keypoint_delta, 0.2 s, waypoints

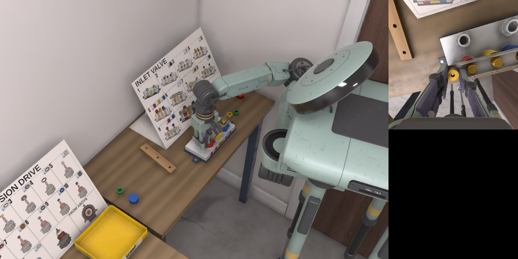R 58 1325 1120, 0 100 0, 77 -1 63, 22. Base. Camera 2178, 1 75 66, 100 -2 0

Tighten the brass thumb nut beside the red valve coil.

R499500501492500493507500507 B500500500
